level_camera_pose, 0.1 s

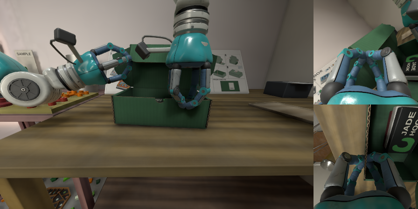R 61 66 218, 1 100 0, 73 -1 69, 1, tips 0 -7 118, 8 0 119, 0 7 120, -9 0 120. L -78 -36 314, 84 -34 43, 46 2 -89, 0, tips 0 7 117, 5 0 116, 0 -5 116, -7 0 118. Base. Head 0 17. Camera 125, 0 30 96, 100 0 0
R515516305501600500573499569001t500500500i500500500m500500500r500500500 L481491328584466543546502411000t500500500i500500500m500500500r500500500 B500500500 E500500

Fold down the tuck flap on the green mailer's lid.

R515517304501600499571500571000t500521482i467500467m500467466r535500466 L482492329584467542545502411000t500482486i475500478m500526474r528500473
